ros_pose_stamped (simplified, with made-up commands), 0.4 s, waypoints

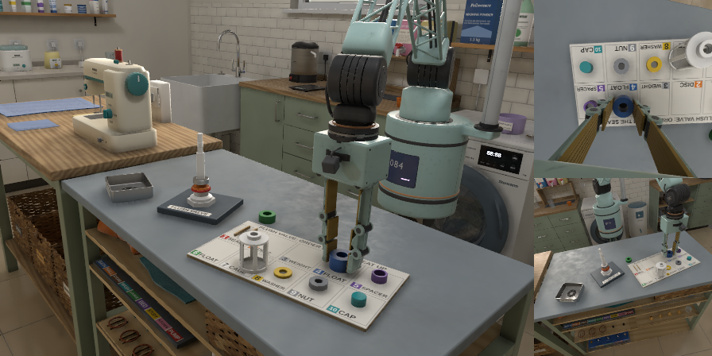R 878 344 39, 0 0 -100, 5 -100 0, 47. Camera 1529 843 477, -63 -70 -33, -75 66 3
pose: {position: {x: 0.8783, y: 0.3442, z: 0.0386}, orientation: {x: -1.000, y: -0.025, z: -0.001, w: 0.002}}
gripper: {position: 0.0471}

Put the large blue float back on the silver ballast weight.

pose: {position: {x: 0.8772, y: 0.3440, z: 0.0495}, orientation: {x: -1.000, y: -0.025, z: -0.001, w: 0.002}}
gripper: {position: 0.0373}
